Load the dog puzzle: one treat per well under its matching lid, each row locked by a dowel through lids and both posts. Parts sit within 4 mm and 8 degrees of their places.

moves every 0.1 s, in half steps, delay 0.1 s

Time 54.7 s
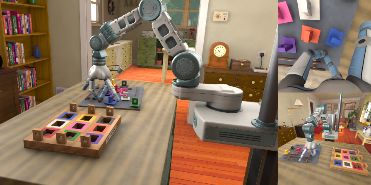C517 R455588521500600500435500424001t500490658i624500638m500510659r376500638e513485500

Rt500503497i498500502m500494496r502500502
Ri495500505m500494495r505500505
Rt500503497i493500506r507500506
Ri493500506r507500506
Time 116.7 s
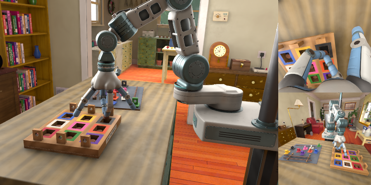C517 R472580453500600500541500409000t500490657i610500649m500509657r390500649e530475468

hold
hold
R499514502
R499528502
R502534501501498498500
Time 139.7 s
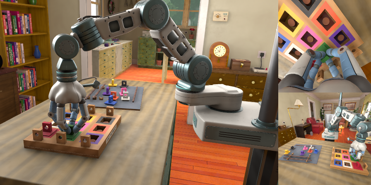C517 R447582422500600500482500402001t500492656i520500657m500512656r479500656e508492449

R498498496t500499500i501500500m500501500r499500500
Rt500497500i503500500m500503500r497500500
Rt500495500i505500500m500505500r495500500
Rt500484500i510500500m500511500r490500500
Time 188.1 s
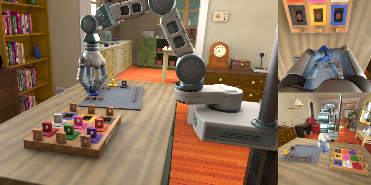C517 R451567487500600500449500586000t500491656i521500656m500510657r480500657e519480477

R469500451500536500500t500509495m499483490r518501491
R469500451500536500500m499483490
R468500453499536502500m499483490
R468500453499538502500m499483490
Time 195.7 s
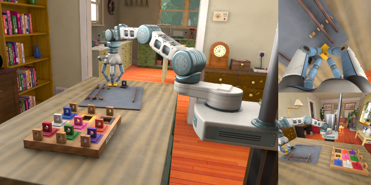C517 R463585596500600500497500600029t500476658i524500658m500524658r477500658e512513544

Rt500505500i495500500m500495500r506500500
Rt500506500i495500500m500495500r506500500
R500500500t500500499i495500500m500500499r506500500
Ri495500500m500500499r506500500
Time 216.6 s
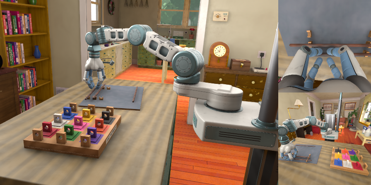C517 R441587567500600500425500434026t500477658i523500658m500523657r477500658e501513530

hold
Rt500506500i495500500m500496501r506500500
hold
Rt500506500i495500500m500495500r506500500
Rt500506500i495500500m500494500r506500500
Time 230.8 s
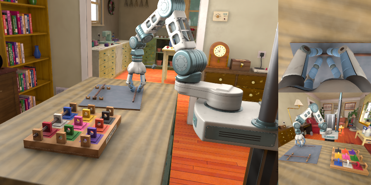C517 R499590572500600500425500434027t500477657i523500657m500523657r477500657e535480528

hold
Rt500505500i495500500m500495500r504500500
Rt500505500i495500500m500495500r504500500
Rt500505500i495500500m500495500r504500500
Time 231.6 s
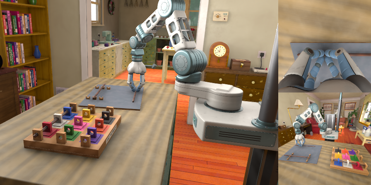C517 R499590572500600500425500434010t500485658i515500658m500515658r486500658e535480528

Rt500504497i492500495m500491495r505500496
Rt500506497i491500496r506500496
Ri493500497
Ri492500496m500492496r506500497
Rt500505498i491500496m500491496r507500497
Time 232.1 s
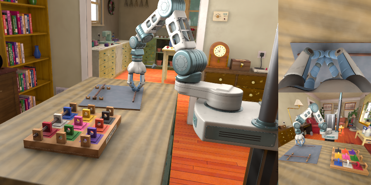C517 R499590572500600500425500434005t500488656i512500657m500512657r487500656e535480528

Ri490500495m500490495r508500496
Rt500506497i489500494m500489494r509500495
hold
R500500500
R500486500
R498470496500502500500
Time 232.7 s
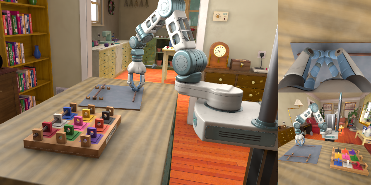C517 R499589572500600500425500434005t500488656i512500657m500512657r488500656e535480527

R487452483
R475442464500502500500
R461450441500504500500
R447466424500504500500
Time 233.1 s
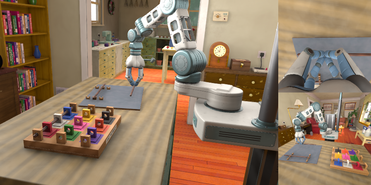C517 R495579567500600500424500435005t500488656i512500657m500512657r488500656e537478522

R441484416500504500500
R439494415498506499500
R439498415498506499500
R438500414500506500500
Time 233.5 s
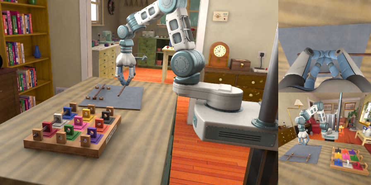C517 R481576547501600500421500439005t500488656i512500657m500512657r488500656e532476509

R439500412
R439500415499504502500
R446504423499504502500
R455510436500504500500
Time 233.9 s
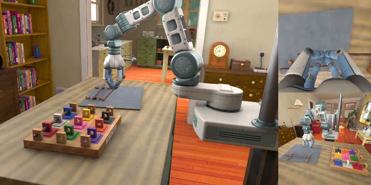C517 R468576529500600500419500441005t500488656i512500657m500512657r488500656e526477501

R470516456500504500500
R484520476
R495514492
hold
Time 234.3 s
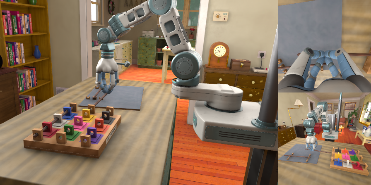C517 R464580522500600500418500443005t500488656i512500657m500512657r488500656e522479499

R500500500
hold
R500500500
R500500493
R498500485498500499500
R497500482
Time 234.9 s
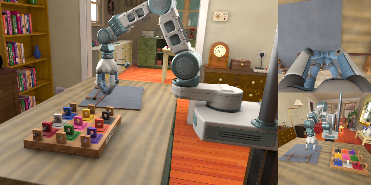C517 R464580521500600500418500443005t500488656i512500657m500512657r488500656e522479498

R497500482e499500483
R497498482
R497498482
R499500490
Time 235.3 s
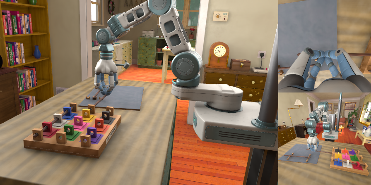C517 R463580517500600500418500443005t500488656i512500657m500512657r488500656e522479495

hold
hold
hold
R497500486
R493500468
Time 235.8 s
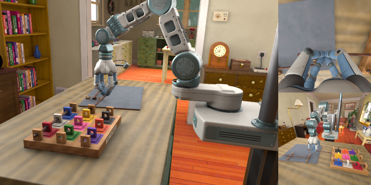C517 R463580516501600500418500443005t500488656i512500657m500512657r488500656e522479495

R491500448
R489500437
R489500433
R488500430
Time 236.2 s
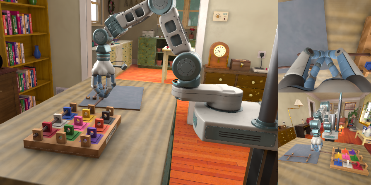C517 R461580505501600500418500443005t500488656i512500657m500512657r488500656e521479488

R489500428
R488500430
R487500432
R488498434
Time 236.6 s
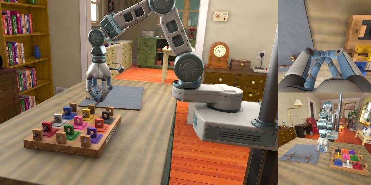C517 R459580492501600500418500443005t500488656i512500657m500512657r488500656e520479483

R490498447
R494500464
R497500482
hold
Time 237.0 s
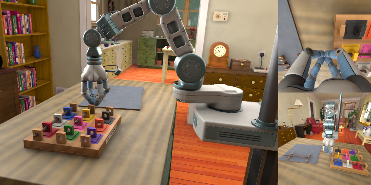C517 R456580480501600500418500443005t500488656i512500657m500512657r488500656e519479477

hold
hold
R502502501t500505498i491500495m500491495r508500496
Rt500500499i498500497m500498497r501500498
Rt500494501i506500500m500506500r494500501
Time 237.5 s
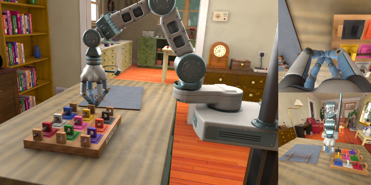C517 R456580479501600500418500443005t500488656i512500657m500512657r488500656e519479477

Rt500492501i508500501m500508501r492500501
Ri508500502m500508502r492500502
hold
hold
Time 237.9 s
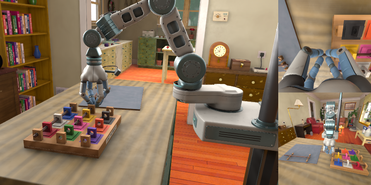C517 R457580480501600500418500443020t500480657i519500657m500519657r480500657e519479477

hold
hold
hold
R501496505t500505500i495500500m500495500r505500500
R502484515
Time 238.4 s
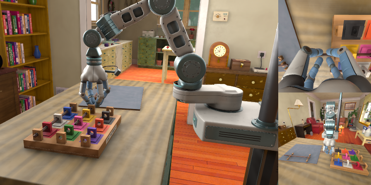C517 R457580480501600500418500443022t500480657i520500658m500521658r479500657e519479477

R506480536t500505500i494500500m500495500r505500500
R510488564t500504500i495500500m500495500r505500500
R516498586t500503499i495500498m500495498r505500498
R518500599t500502500i498500500m500498500r502500500
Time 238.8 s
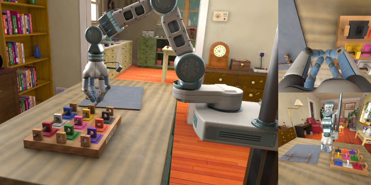C517 R458577490500600500418500443009t500486657i514500658m500514658r485500657e522478483

R515502591
R512510573502500501500r500500501
R509520547
R504528521
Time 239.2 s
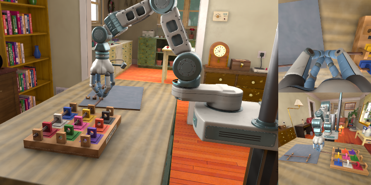C517 R461579507500600500418500443007t500487658i513500658m500513658r487500658e522478491

R501524505
R500512500
R500502500
hold
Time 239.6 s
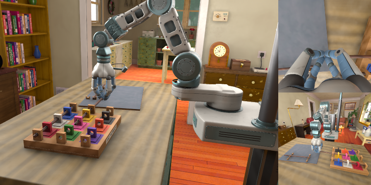C517 R462582509500600500418500443007t500487658i513500658m500513658r487500658e521479492

hold
R497500486
R494500471
R492500455
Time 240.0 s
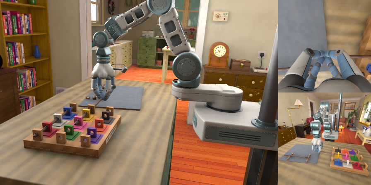C517 R461583506500600500418500443007t500487658i513500658m500513658r487500658e520479490

R492500446
R492500444
R490500443
R489500444
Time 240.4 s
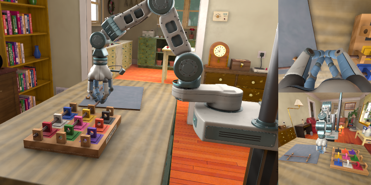C517 R459583494500600500418500443007t500487658i513500658m500513658r487500658e520479484

R490500447
R492500455
R494500464
R495500469
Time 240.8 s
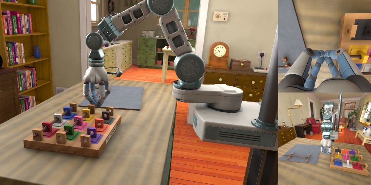C517 R457583484500600500418500443007t500487658i513500658m500513658r487500658e518480480

R496500472
R497500475
R496498479
R497498486
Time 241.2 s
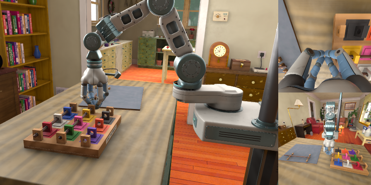C517 R456583479500600500418500443007t500487658i513500658m500513658r487500658e518480477

hold
hold
hold
R501484503t500490500i510500500m500510500r490500500
R500468512
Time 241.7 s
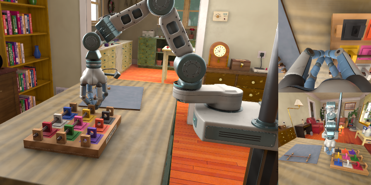C517 R456582478500600500418500443008t500487658i513500658m500514658r487500658e518480477

R498464538500498500500
R495470567
R491482593500496500500
R492494607
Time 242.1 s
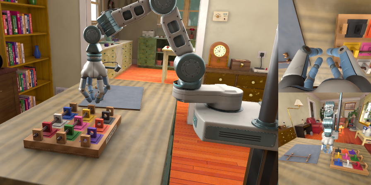C517 R455575488500600500419500442027t500477658i523500658m500523658r477500658e520479483

R491500611500496500500
R491500611500496500500
R491500611500496500500
R491500611500496500500
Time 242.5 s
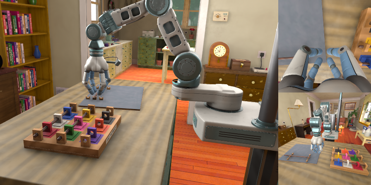C517 R454575512500600500421500439027t500477658i523500658m500523658r477500658e517481496

R490500613
R490500613500496500500
R491500611502496501500
R491502611502496501500
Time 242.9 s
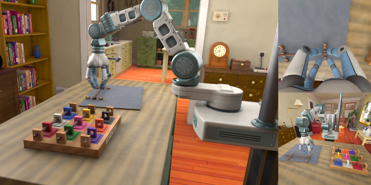C517 R452575536501600499423500437027t500477658i523500658m500523658r477500658e513487510

R490500610502496501500
R490502610500496500500
R490506602
R493512586501498503500
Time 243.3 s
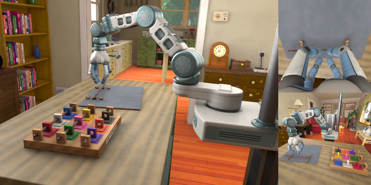C517 R450575559501600499424500435027t500477658i523500658m500523658r477500658e509497525

R496520558501498503500
R498524531
R498516511
hold
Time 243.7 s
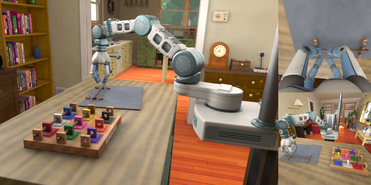C517 R449579570500600499425500434027t500477658i523500658m500523658r477500658e508503531

hold
hold
R498516499
R498532499
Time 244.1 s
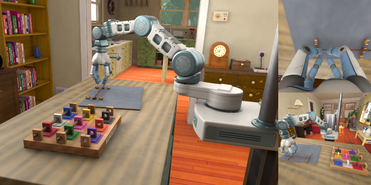C517 R449580570500600500425499434027t500477658i523500658m500523658r477500658e508503531

R500538500
R500534500
R500520500
hold
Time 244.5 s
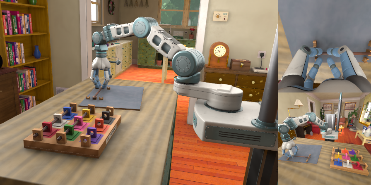C517 R449587570500600499425500434027t500477658i523500658m500523658r477500658e507505531

R500500500
Rt500505500i494500500m500494500r506500500
hold
Rt500505500i494500500m500494500r506500500
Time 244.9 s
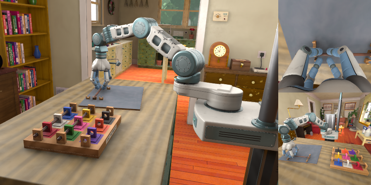C517 R449588570500600500425500434020t500481658i519500658m500520658r480500658e507505531

Rt500505500i494500500m500494500r506500500
Rt500505500i494500500m500494500r506500500
Rt500503500i499500500m500494500r506500500
Ri497500498m500498499r502500499
